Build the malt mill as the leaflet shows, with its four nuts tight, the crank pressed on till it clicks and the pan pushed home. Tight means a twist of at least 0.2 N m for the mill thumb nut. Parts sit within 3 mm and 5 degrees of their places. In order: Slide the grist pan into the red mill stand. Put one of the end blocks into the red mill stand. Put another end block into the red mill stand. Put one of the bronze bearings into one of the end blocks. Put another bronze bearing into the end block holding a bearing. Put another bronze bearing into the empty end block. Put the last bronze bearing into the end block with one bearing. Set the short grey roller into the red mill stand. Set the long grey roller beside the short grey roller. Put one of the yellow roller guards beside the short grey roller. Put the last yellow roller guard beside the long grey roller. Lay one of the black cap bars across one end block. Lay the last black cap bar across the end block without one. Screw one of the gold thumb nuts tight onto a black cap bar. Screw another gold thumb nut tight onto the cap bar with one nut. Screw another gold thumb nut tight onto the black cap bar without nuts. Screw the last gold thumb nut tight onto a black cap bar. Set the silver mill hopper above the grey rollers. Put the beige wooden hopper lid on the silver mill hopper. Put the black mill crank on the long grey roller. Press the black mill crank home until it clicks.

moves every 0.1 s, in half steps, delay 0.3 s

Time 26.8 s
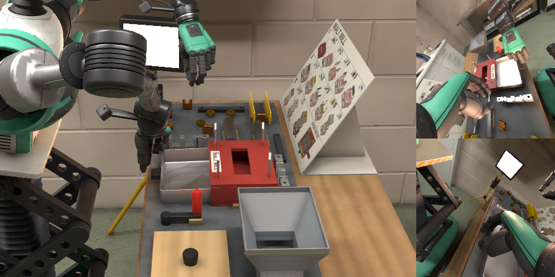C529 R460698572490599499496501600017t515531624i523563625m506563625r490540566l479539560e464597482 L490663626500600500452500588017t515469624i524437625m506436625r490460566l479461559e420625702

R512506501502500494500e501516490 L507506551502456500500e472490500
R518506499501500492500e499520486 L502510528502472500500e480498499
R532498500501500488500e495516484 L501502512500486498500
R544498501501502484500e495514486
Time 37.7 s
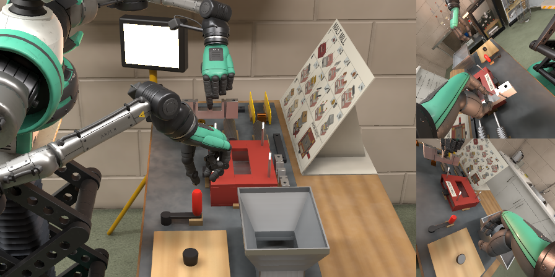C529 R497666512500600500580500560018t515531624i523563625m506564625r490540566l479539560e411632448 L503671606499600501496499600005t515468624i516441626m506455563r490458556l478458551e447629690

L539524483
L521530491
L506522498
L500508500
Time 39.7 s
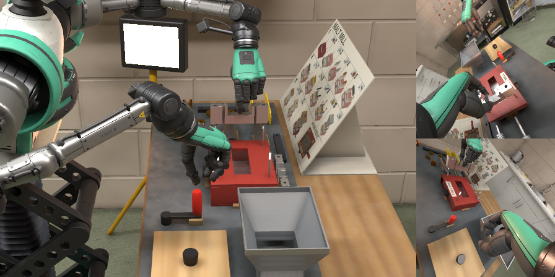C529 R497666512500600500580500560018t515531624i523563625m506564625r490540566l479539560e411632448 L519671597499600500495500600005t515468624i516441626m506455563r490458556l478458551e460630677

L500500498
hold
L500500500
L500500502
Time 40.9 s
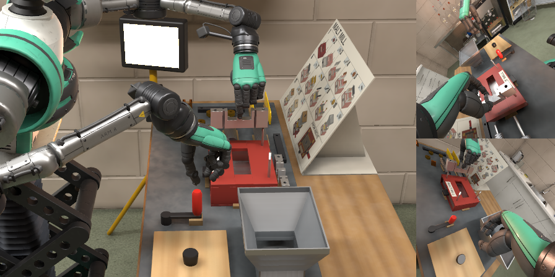C529 R497666512500600500580500560018t515531624i523563625m506564625r490540566l479539560e411631448 L519674598499600500495500600005t515468624i516441626m506455563r490458556l478458551e459631677

L498504500
L498508500
L498508498
L498504496
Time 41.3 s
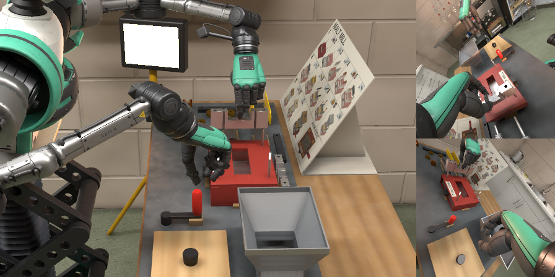C529 R497666513500600500580500560018t515531624i523563625m506564625r490540566l479539560e411631448 L519674597499600500495500600005t515468624i516441626m506455563r490458556l478458551e460631677

L498502500
L498500504
L500498500
L500498496
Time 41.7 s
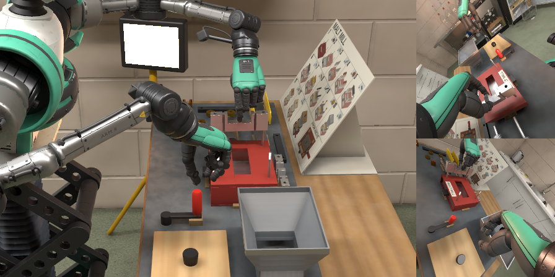C529 R497666513500600500580500560018t515531624i523563625m506564625r490540566l479539560e411631448 L519676597499600500495500600005t515468624i516441626m506455563r490458556l478458551e460631677

L500498498
L500498504
L500498502
L500498496
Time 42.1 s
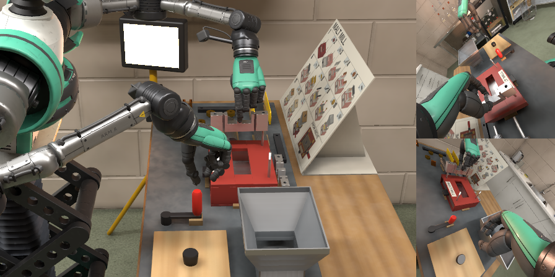C529 R497666513500600500580500560018t515531624i523563625m506564625r490540566l479539560e411631448 L519676597499600500495500600005t515468624i516441626m506455563r490458556l478458551e460632677

L500498498
L500500502
L500502502
L498504500
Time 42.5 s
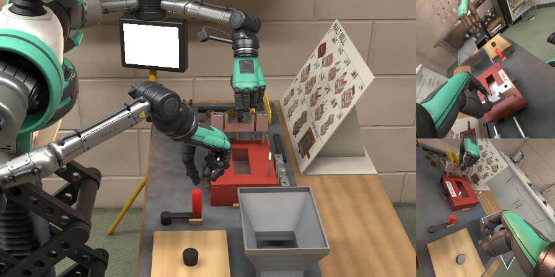C529 R497666513500600500580500560018t515531624i523563625m506564625r490540566l479539560e411631448 L519676597499600500495500600005t515468624i516441626m506455563r490458556l478458551e460632677

L498504500
L498504500
hold
hold
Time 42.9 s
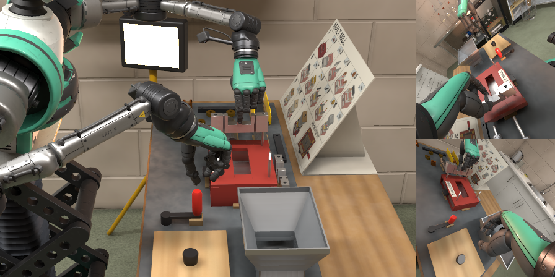C529 R497666512500600500580500560018t515531624i523563625m506564625r490540566l479539560e411631448 L519677597499600500495500600005t515468624i516441626m506455563r490458556l478458551e459632677

hold
hold
Lt503482494i503517493r500499499
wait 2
L500504500
L500510500
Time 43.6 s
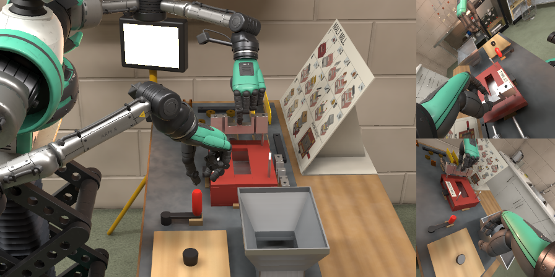C529 R497666513500600500580500560018t515531624i523563625m506564625r490540566l479539560e411631448 L519678597499600500495500600005t515468624i516441626m506455563r490458556l478458551e459632677

L498520500
L498526500
L500532502
L500530500
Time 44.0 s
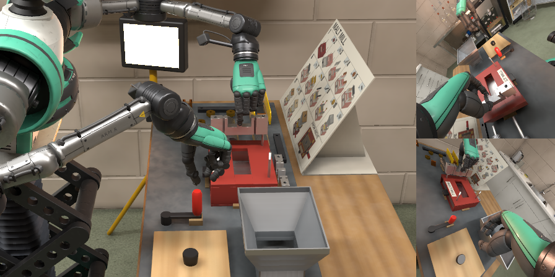C529 R497666513500600500580500560018t515531624i523563625m506564625r490540566l479539560e411631448 L519679597499600500495500600005t516468624i516441625m506455563r490457555l478458551e459633677

L498522500
L498514500
L500508502
L500504500
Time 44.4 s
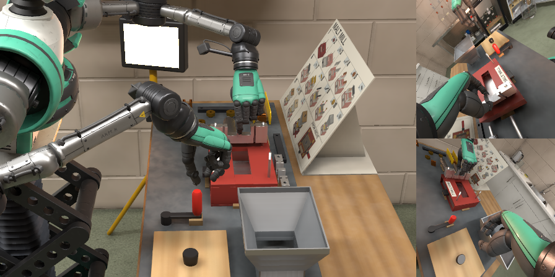C529 R497666513500600500580500560018t515531624i523563625m506564625r490540566l479539560e411631448 L519685597499600500495500600005t516468624i516441625m506455563r490457555l478458551e459636677

hold
L498500500t502486496i502513496
Lt501495499i501504499
Lt500501500i500499500
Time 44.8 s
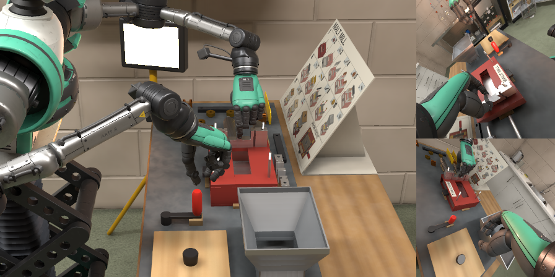C529 R497666512500600500580500560018t515531624i523563625m506564625r490540566l479539560e411631448 L519688597499600500495500600005t516468624i516441625m506455563r490457555l478458551e459637677

Lt500501500i500499500
Lt500502500i499499500
Lt500502500i499498500
L500500500t500506500i499493500m500500502r500501502l500501501
Lt500508500i500491500m500501505
Lt500505500m500501504r500501505l501502505
Lm500503505r500501504l501501503
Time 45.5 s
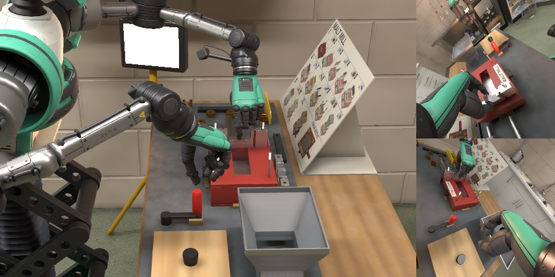C529 R497666512500600500580500560018t515531624i523563625m506564625r490540566l479539560e411631448 L519688597499600500495500600009t515471624i515438626m506455563r490457555l478458551e459637677

Lm500500506r500501507l501501506
Lm500499506
Lm500500502r500500504l500501504
Lm500500502
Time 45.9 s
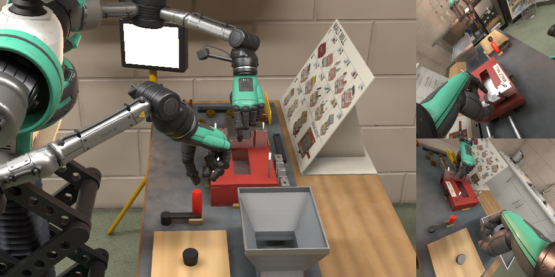C529 R497666512500600500580500560018t515531624i523563625m506564625r490540566l479539560e411631448 L519688597499600500495500600019t515477624i515429626m507457568r490459560l478460555e459637677

hold
hold
L500492500t500495500i500506499
L500480500
L504456498i500505500e504478500
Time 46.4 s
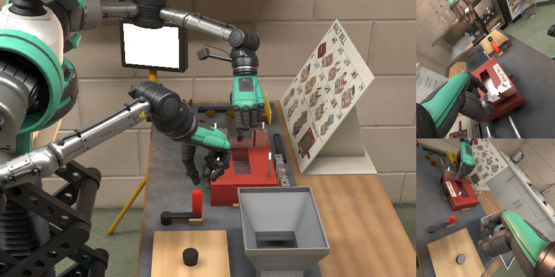C529 R497666512500600500580500560018t515531624i523563625m506564625r490540566l479539560e411631448 L519688597499600500495500600019t515477624i515429626m507457574r490459566l478461560e459637677

L511438493i500502500e513470493
L530432476t500493498i501507498m500499498r500500499l501500499e528470472
L549444459t500499500i500502500m500499500r500501500l501500500
L566478446t500494499i500506499m500500499r500500499l500500499
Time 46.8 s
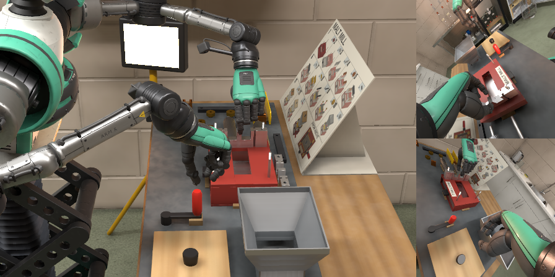C529 R497666513500600500580500560018t515531624i523563625m506564625r490540566l479539560e411631448 L519682597500600500495500600012t515473624i515434625m507457574r490459566l478461560e459635677

L574516441t500502501i499497501m500500501r500500501l500500501
L572550441500502498500
L564570446
L551580459
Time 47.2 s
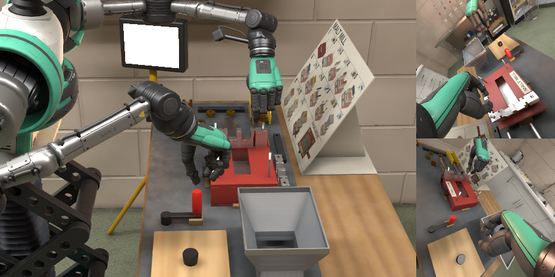C529 R497666512500600500580500560018t515531624i523563625m506564625r490540566l479539560e411631448 L530674588499600500495500600005t515468624i516440625m507456573r490460565l479461559e467631667

L536576470
L521556483e507516460
L508534495e501508484
L502514500
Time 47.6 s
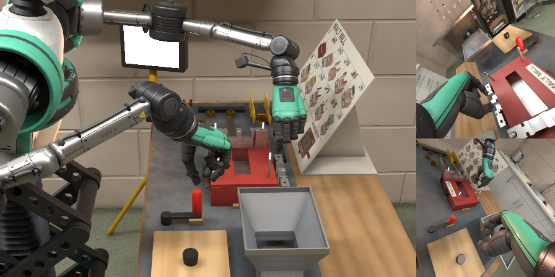C529 R497666512500600500580500560018t515531624i523563625m506564625r490540566l479539560e412631448 L541687578499600500496500600009t515471624i515436625m507456574r490460566l479461560e474636648

hold
hold
hold
L500504500
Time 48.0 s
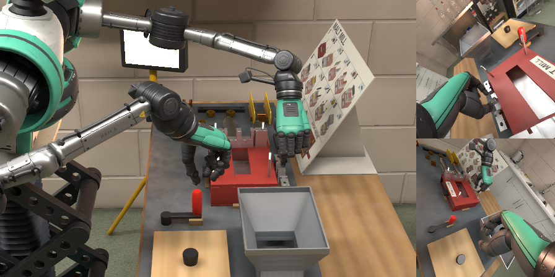C529 R497666513500600500580500560018t515531624i523563625m506564625r490540566l479539560e411631448 L543694576500600500496500600010t515471624i515436625m507456574r490460566l479461560e474638642

L500512500
L500522500502500500500
L500528500
L500530500
L500526500500500498500
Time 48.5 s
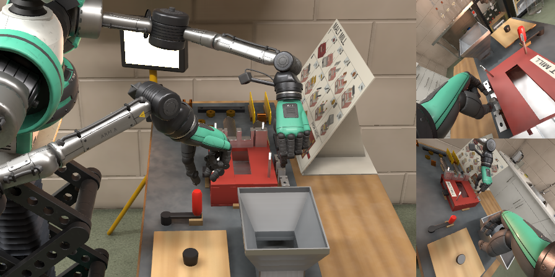C529 R497666512500600500580500560018t515531624i523563625m506564625r490540566l479539560e411631448 L543695576500600500496500600010t515471624i515436625m507456574r490460566l479461560e474639642

L500518500
L500508500
L500502500
Li500499500
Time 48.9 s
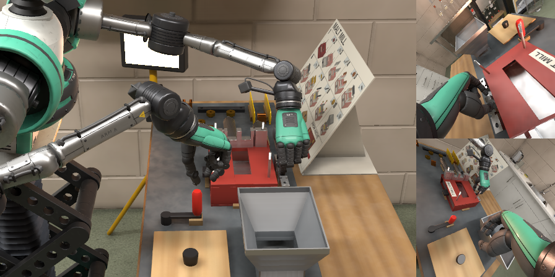C529 R497666512500600500580500560018t515531624i523563625m506564625r490540566l479539560e411631448 L543701576500600501496499600010t515471624i515436625m507456574r490460566l479461560e474641640

Lt500496500i501504500
Li500504500
Lt499496500i500504500
Lt499496500i500504500
Lt500496500i501504500
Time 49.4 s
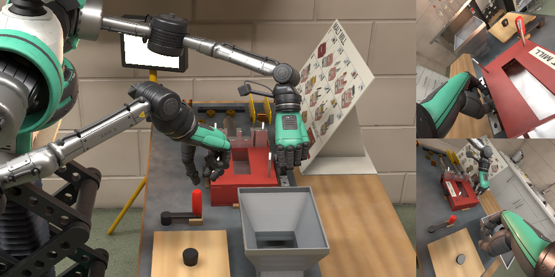C529 R497666512500600500580500560018t515531624i523563625m506564625r490540566l479539560e411631448 L543702576500600501496499600008t515470624i515437625m507456574r490460566l479461560e474642640

Lt500496500i500499500
Lt501496499i501504499l500500499
Lt501490496i501512496m500500497r500500497l500500498
Lt502484494i503519493l501500497
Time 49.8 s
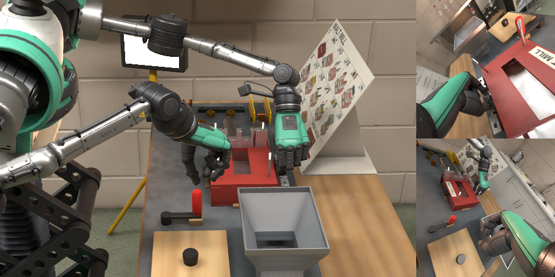C529 R497666512500600500580500560018t515531624i523563625m506564625r490540566l479539560e411631448 L543702576500600501496499600001t515465625i516441626m507456574r490460566l479461560e474642640

Lt502483494m500500497r500500497
Lt502482494i503518493m500500497r500500497l501499497
Lm500500497
Lm500500497r499500497l500500498
Lm500500497r499500497l500500498
hold
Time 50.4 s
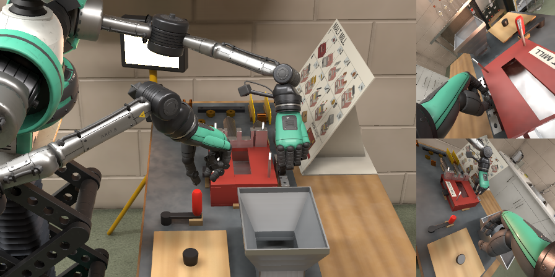C529 R497666512500600500580500560018t515531624i523563625m506564625r490540566l479539560e411631448 L543702576500600501496499600000t515464624i516443625m507456570r491460562l479461556e474642640

L500496500m500500497r500499497l500499498
L500488500
L500468500m500500497l500499498
L500444500
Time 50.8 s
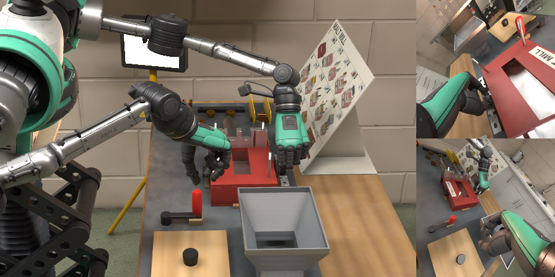C529 R497666512500600500580500560018t515531624i523563625m506564625r490540566l479539560e411631448 L543702576500600501496499600000t515463624i516443625m507456567r490460559l479460554e474642640

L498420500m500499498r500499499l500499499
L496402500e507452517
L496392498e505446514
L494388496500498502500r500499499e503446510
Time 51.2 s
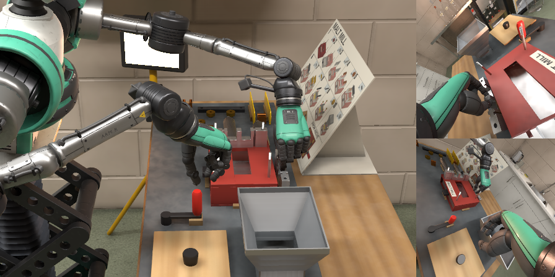C529 R497666512500600500580500560018t515531624i523563625m506564625r490540566l479539560e411631448 L544696576501600501496499600000t515464624i516443625m507456564r490459557l478459552e474640641

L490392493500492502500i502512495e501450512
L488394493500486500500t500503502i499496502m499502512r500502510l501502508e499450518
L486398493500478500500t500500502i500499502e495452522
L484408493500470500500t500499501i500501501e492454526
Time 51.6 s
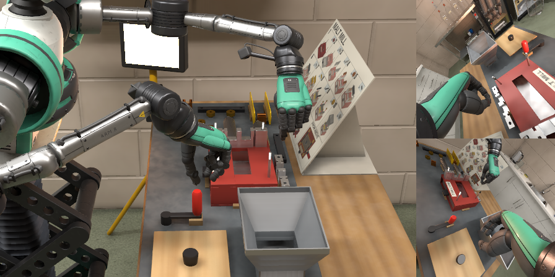C529 R497666512500600500580500560018t515531624i523563625m506564625r490540566l479539560e411631448 L543675576500600501496499600000t515458623i517449624m507455563r490458556l478458551e475630645

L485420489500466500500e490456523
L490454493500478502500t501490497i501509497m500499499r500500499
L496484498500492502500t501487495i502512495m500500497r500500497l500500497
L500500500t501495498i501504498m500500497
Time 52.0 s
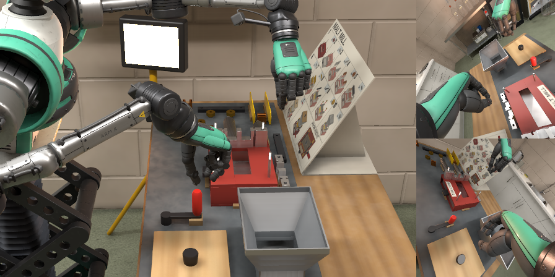C529 R497666513500600500580500560018t515531624i523563625m506564625r490540566l479539560e411631448 L540654574501600501481499598000t515460625i516446626m506457574r490460566l479461559e474620649

Li501504499m500500497r500500497
Lt501496499i501503499l500500498
L500510502500504500500t500499499i500501499l500500499
L502524502500508500500t500507500i499494500m500500502r500500502l500500502
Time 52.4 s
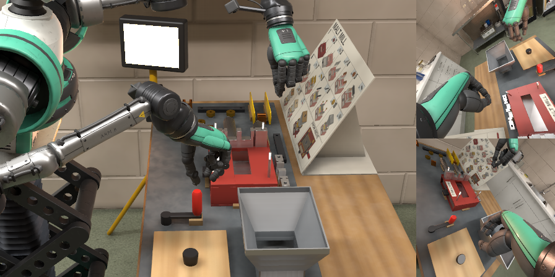C529 R497666512500600500580500560018t515531624i523563625m506564625r490540566l479539560e411631448 L539649573500600501471499596000t515458624i517448625m506457572r490460563l479460557e473616651

L506552504500512500500t500512500i498489500m500500504l501501503
L510576505498516500500t500512500i498489500m500500502
L510596507498516500500i499492500m500500502r500500502l500500502
L510602507498514500500e503548490
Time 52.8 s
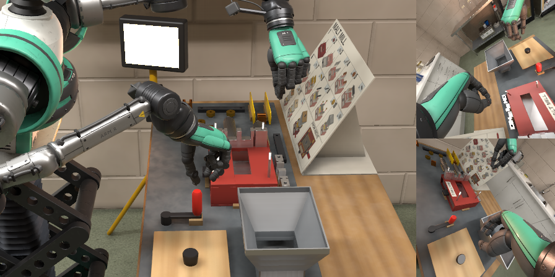C529 R497666512500600500580500560018t515531624i523563625m506564625r490540566l479539560e411631448 L539651574500600501474499596000t515460624i517446625m506456571r490460562l479461556e474618650

L510604507500514500500r500500502e501544486
L510604507500516498500e502546478
L510596507500514498500e502546474
L508584505498512498500e502538474
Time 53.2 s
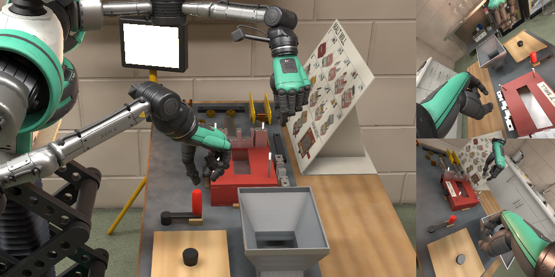C529 R497666513500600500580500560018t515531624i523563625m506564625r490540566l479539560e411631448 L541669575500600500484500599010t515471624i515435625m506456574r490460565l479461559e474627649

L506560504500508500500
L502534502500506500500
L500514500
hold
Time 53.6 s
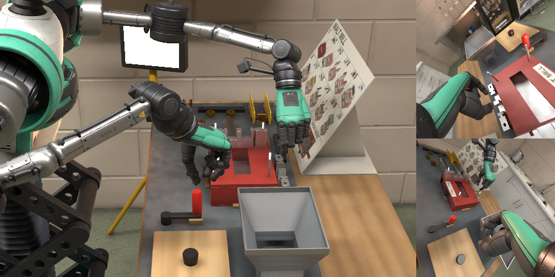C529 R497666512500600500580500560018t515531624i523563625m506564625r490540566l479539560e411631448 L543689576500600500494500600011t515472624i515435625m506456574r490460566l479461559e474636644

hold
hold
L500504500
L500510500
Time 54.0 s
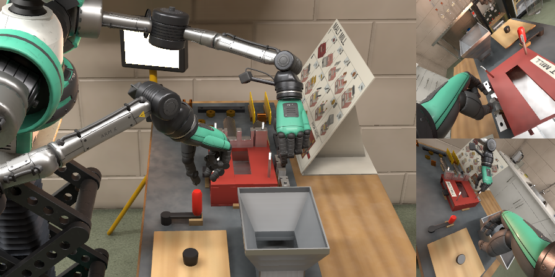C529 R497666512500600500580500560018t515531624i523563625m506564625r490540566l479539560e411631448 L543694576500600500497500600011t515472624i515435625m506456574r490460566l479461559e474638641

L500522498502498500500
L500530498
L500532498
L500526500
L500518500
